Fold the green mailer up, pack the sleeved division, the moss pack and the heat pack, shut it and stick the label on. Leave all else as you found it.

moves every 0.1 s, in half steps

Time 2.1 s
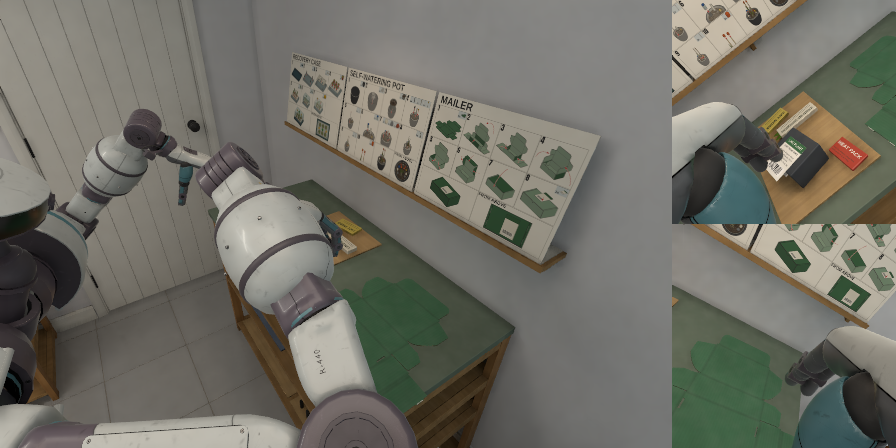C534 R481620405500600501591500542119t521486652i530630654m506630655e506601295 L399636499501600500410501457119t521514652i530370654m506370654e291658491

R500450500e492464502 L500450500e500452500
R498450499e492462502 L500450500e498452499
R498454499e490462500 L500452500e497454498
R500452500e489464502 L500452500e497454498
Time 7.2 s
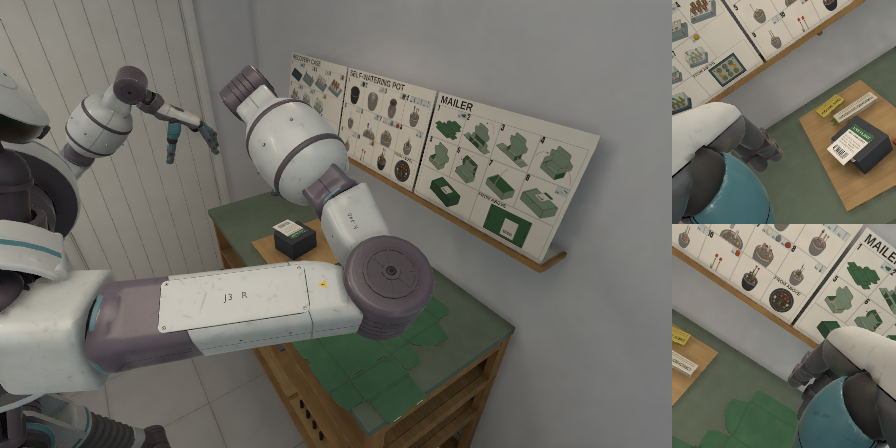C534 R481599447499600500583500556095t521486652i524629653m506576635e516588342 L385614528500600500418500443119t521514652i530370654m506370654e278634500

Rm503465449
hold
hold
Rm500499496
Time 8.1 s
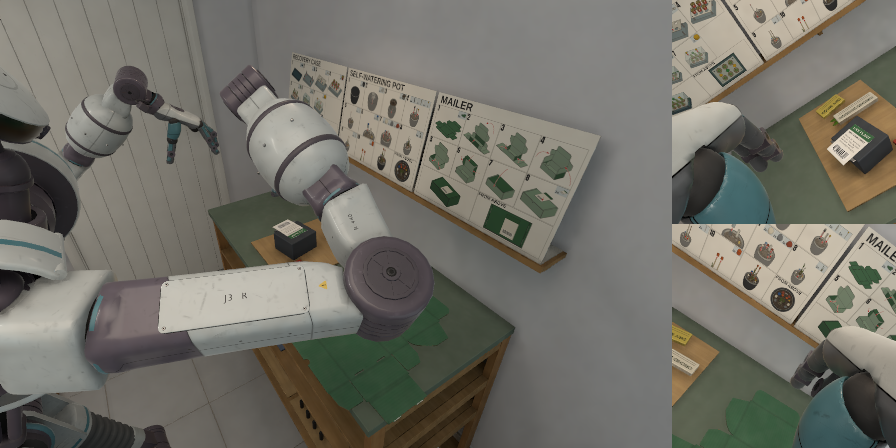C534 R481600447499600500582501557085t521486652i522629653m508554593e516588342 L385614528500600500418500443119t521514652i530370654m506370654e278634500

R502510497500492504500e500524493
R503514495498492506500e500530493
R504514493498490506500e499530490
R506518494497488508500e499536487
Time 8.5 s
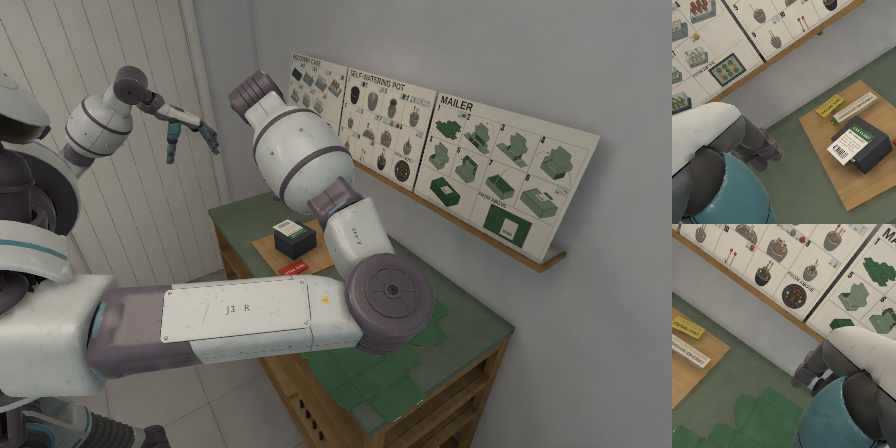C534 R481602446495600499578505562085t521486652i522629653m508554593e516594340 L385614528500600500418500443119t521514652i530370654m506370654e278634500

R507520493497486508500e497542486
R508522491497486508500e496546483
R510528488499484509500e496552481
R511528486499484509500e495554478
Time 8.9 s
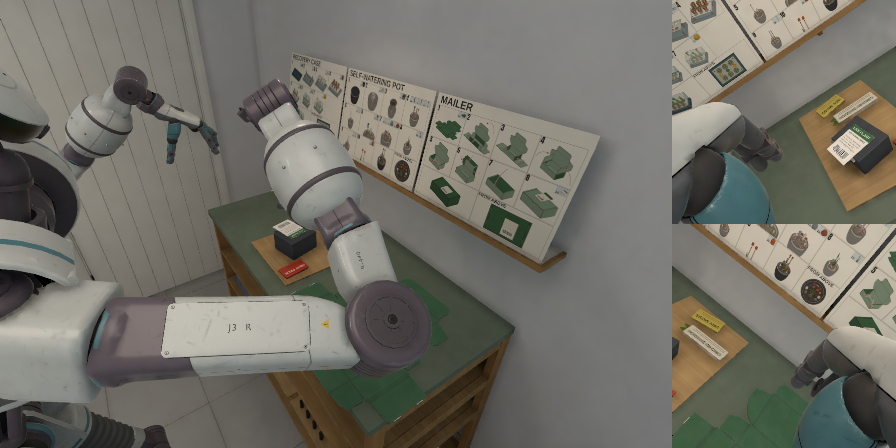C534 R483607444489599496571510570085t521486652i522629653m508554593e516603337 L385615528500600500418500443119t521514652i530370654m506370654e278634500

R513530484499482509500e492558476
R513530484501480510500e490560475
R515534481501480510500e487564468
R519538479501480510500e486568467
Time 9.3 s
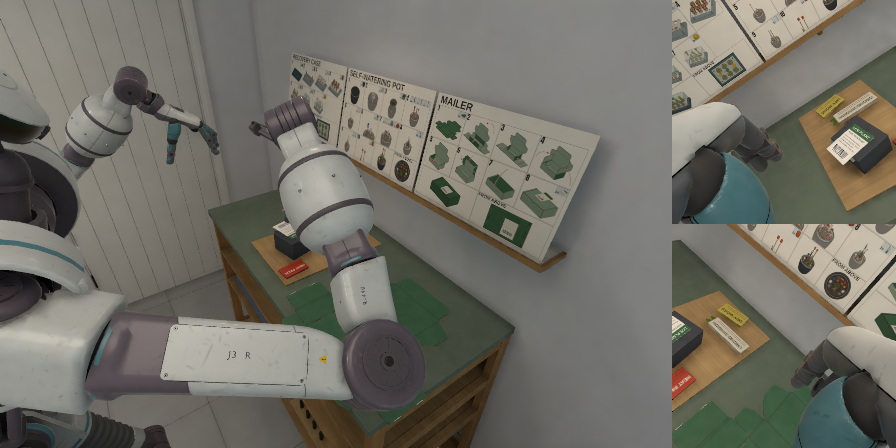C534 R485614440483598495559514579085t521486652i522629653m508554593e514616331 L385615528500600500418500443119t521514652i530370654m506370654e278634500

R521536475503480509500e483564463
R522544474503478509500e480568461
R524544470505478508500e477568459
R528542468506480506500e473566457
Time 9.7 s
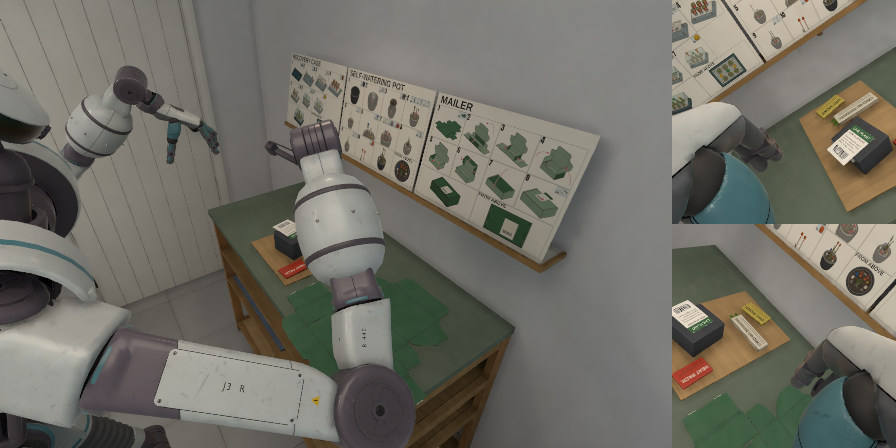C534 R490622435479598495546515588085t521486652i522629653m508554593e510629323 L385614528500600500418500443119t521514652i530370654m506370654e278634500

R527546465506480506500e471566453
R527548462507480504500e468564451
R530548460507480504500e466562450
R531552456508482503500e463560447
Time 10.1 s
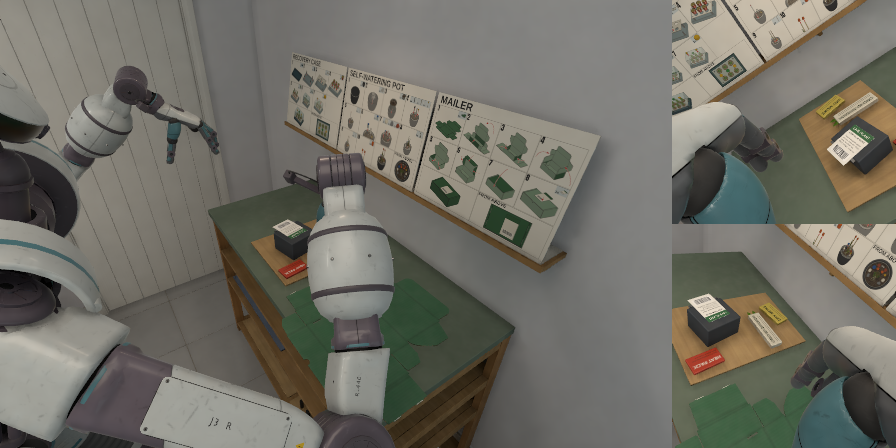C534 R496631427476597497532511594085t521486652i522629653m508554593e503642313 L385614528500600500418500443119t521514652i530370654m506370654e278634500

R531552456509482501500e461558446
R530552453510484499500e460552443
R531552448510484499500e459548442
R532552447508486498500e456546443
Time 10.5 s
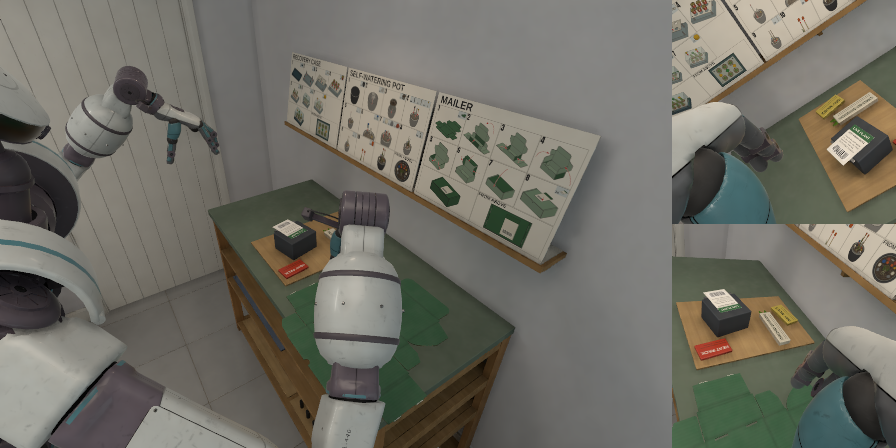C534 R502642417476597501521504598085t521486652i522629653m508554593e495653302 L385614528500600500418500443119t521514652i530370654m506370654e278634500

R530552446509486497500e455540445
R530552446508488495500e455536445
R530552443508488495500e455532445
R529548445507490493500e456528446
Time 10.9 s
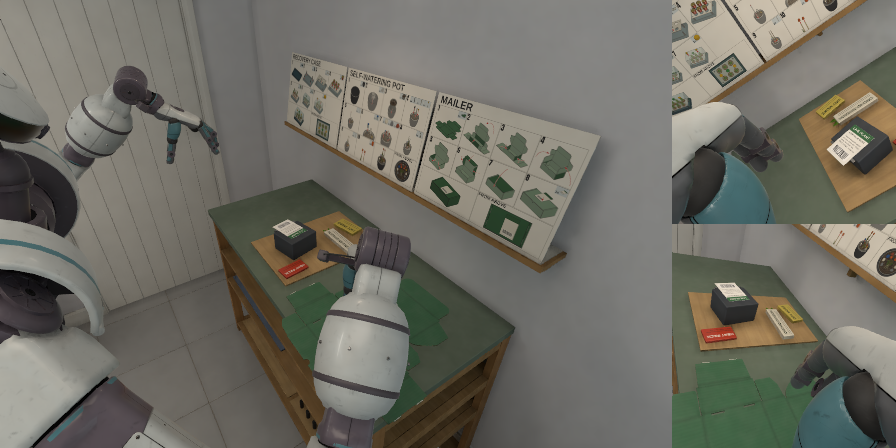C534 R509652406479598506512497599085t521486652i522629653m508554593e486661290 L385614528501600500418500443119t521514652i530370654m506370654e278634500

R525546442507490493500e456524446
R522544443505490492500e458520447
R524540444506492490500e460516451
R523538446505494489500e461514453
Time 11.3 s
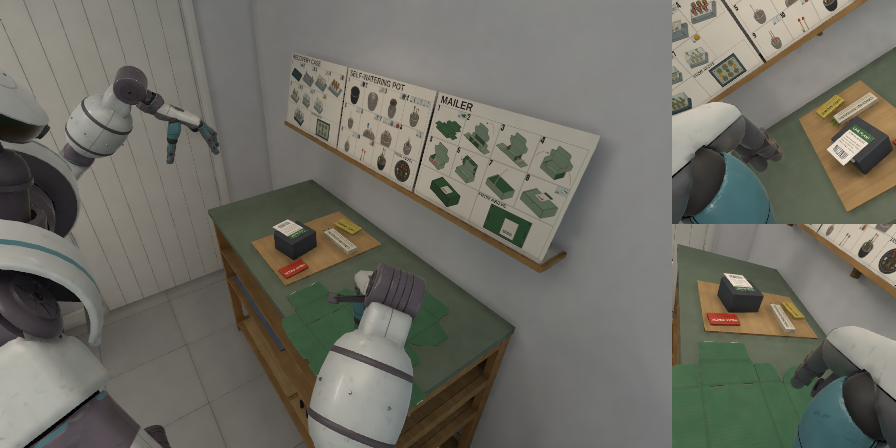C534 R514661395485598510506491599085t521486652i522629653m508554593e477665279 L385614528500600500418500443119t521514652i530370654m506370654e278634500

R520536446504494491500e463512455
R519532448504494491500e465506458
R517532451503494492500e468506461
R515528455501494491500e471502464
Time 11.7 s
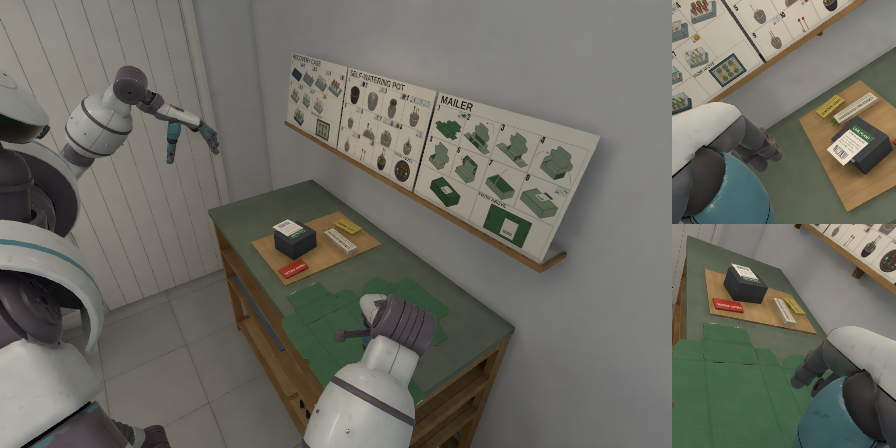C534 R518668385491599513501488599085t521486652i522629653m508554593e469667270 L385614528500600500418500443119t521514652i530370654m506370654e278634500

R513526458501494491500e474502467
R513520461501496491500e476500470
R510520466502496494500
R510514470502498494500
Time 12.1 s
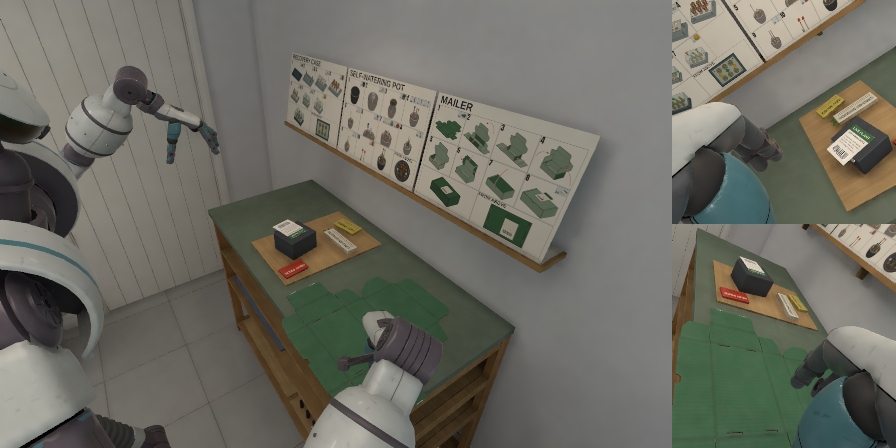C534 R521672377496599514497486599085t521486652i522629653m508554593e464668264 L385614528500600500418500443119t521514652i530370654m506370654e278634500

R509514475500498496500
R506510480500498496500
R504508486499498497500
R504504491
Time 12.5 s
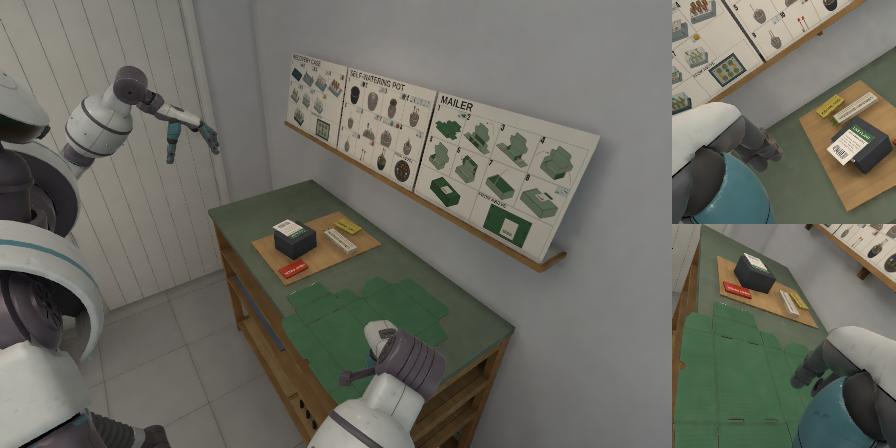C534 R522674373499599514496486599085t521486652i522629653m508554593e462667261 L385614528500600500418500443119t521514652i530370654m506370654e278634500

R503502495498500499500
hold
hold
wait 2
Li498500500m500515500
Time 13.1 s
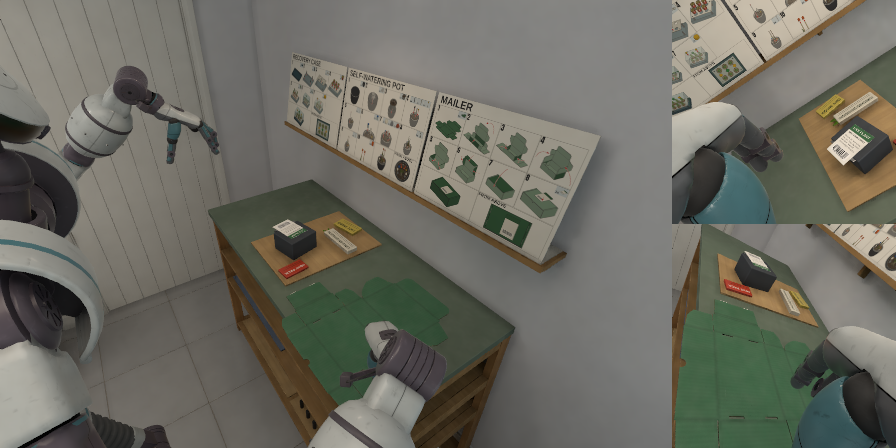C534 R522674373499599514496486599085t521486652i522629653m508554593e462667260 L385614528500600500418500443119t521514652i530370654m506370654e278634500

Li495500500m500548488
Li493500499m502569459
Li494500499m503555442
Lm503526454
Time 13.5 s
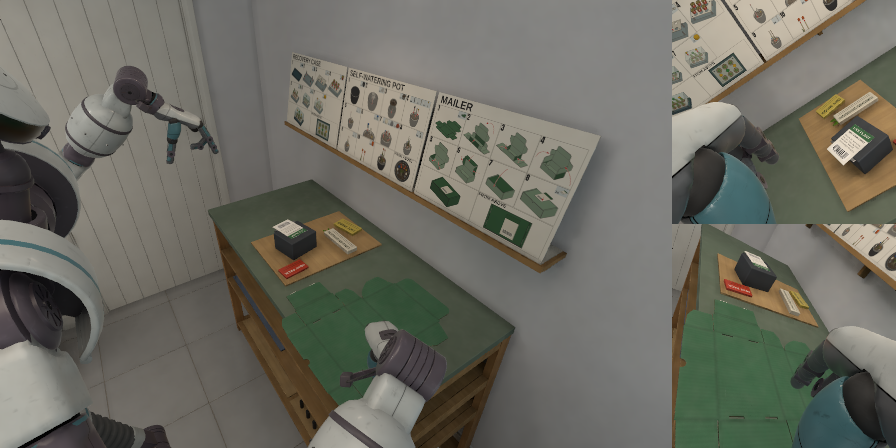C534 R522674373499599514496486599085t521486652i522629653m508554593e462667260 L385614528500600500418500443088t521514652i523371653m507440616e278634500

Lm501506478
Lm500501494
Lm500500498
hold
L500502500
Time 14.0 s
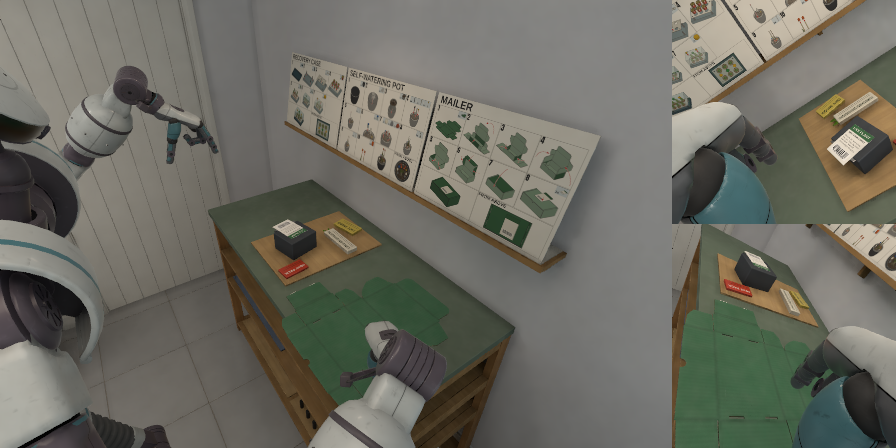C534 R522674373499599514496486599085t521486652i522629653m508554593e462667260 L385614528500600500418500443086t521514652i522371653m509445593e278634500

L504506500
L510514499497502501500e507510500
L518522497497504501500e513518499
L527532496496508500500e518526497
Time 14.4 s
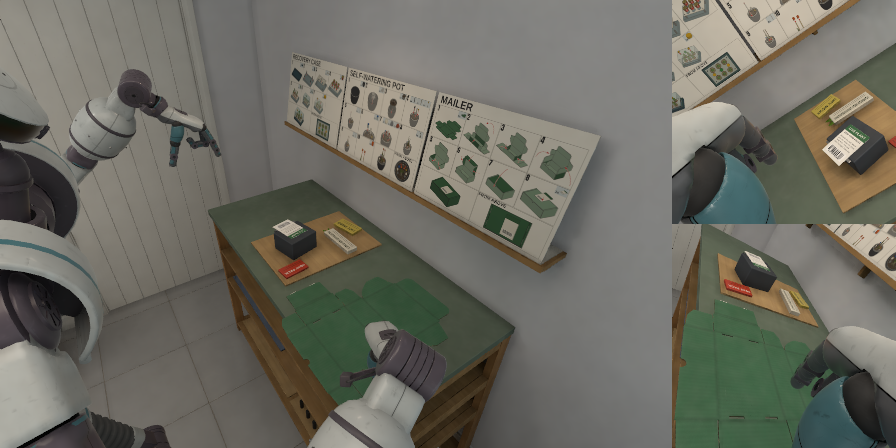C534 R522674373499599514496486599085t521486652i522629653m508554593e462667260 L387618527500600498417499445086t521514652i522371653m509445593e279636500

L533542493496510500500e521530497
L543550489494510498500e528536497
L551556483494512498500e535542497
L562562478494514498500e543544497
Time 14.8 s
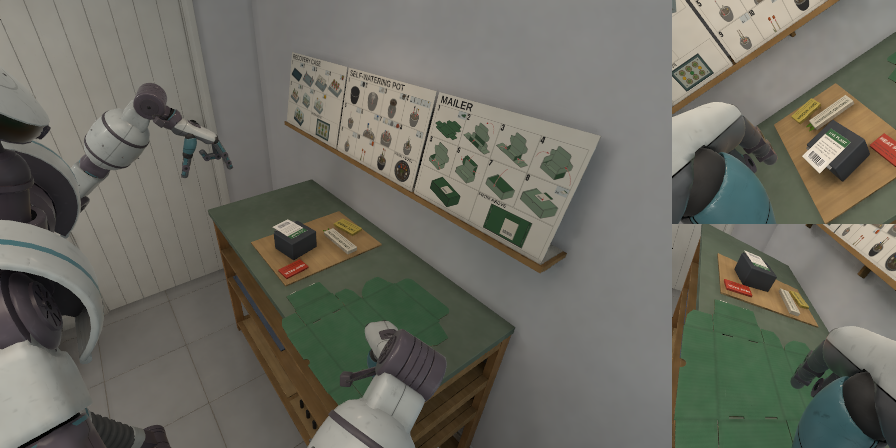C534 R522674373499599513496487599085t521486652i522629653m508554593e462667260 L396628524500600494412497452086t521514652i522371653m509445593e285642500

L571568472493518500500e550548496
R500500500 L579570465494520498500e558550495
L589572455492522497500e564552493
L595572445495524497500e569554492
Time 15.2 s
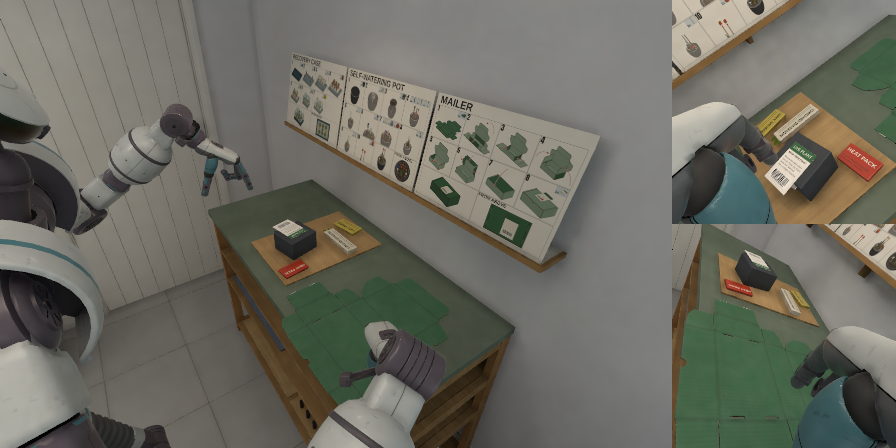C534 R522674373499599513496487599085t521486652i522629653m508554593e462667260 L413643517499599489406495465086t521514652i522371653m509445593e296652499

L600568433495526497500e574550493
L605566425498528496500e579548492
L607560415498530496500
L607556407499532494500
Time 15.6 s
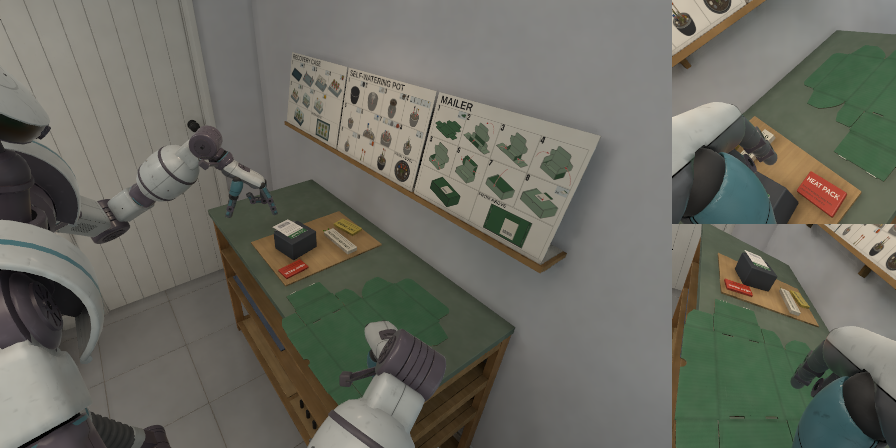C534 R522674373499599513496487599085t521486652i522629653m508554593e462667260 L435656501498599488401496485086t521514652i522371653m509445593e313660498

L604550401500532496500
L602546397503532495500e586528491
L595540393503532495500e584520492
L588536393503532495500e579516492
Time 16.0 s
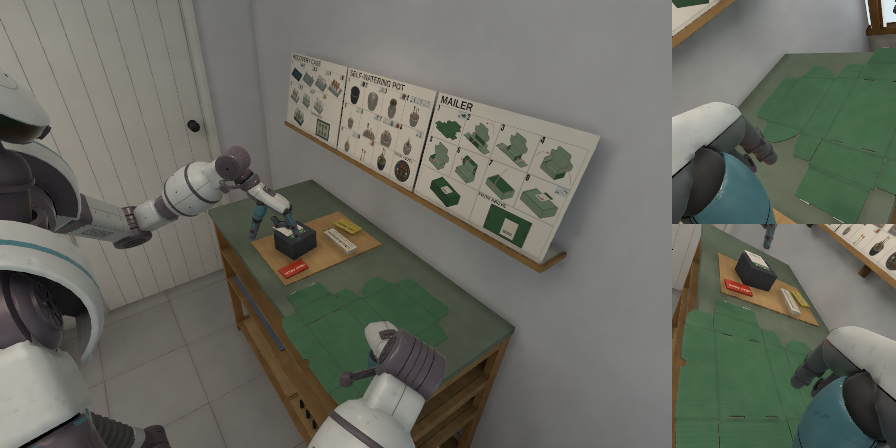C534 R522674373499599513496487599085t521486652i522629653m508554593e462667260 L455665480497599490400497508086t521514652i522371653m509445593e331666497

L580528394504530493500e576512489
L569524400506528494500e570508491
L559522405506526494500e566506490
L550520415506524494500e559504490
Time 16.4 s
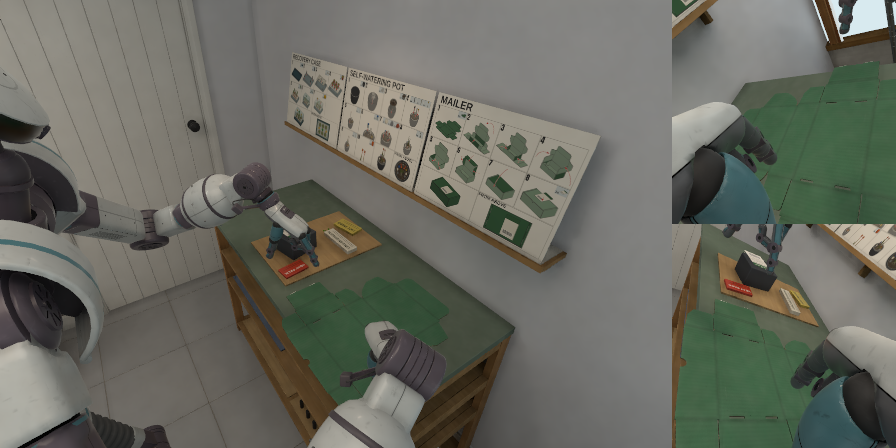C534 R522674373499599513496487599085t521486652i522629653m508554593e462667260 L469670460498600496404499527086t521514652i522371653m509445593e347667496

L540516426505520496500e550502492
L533510438505518496500e542498494
L525508450502514497500e532498494
L517508463502510497500e522498495
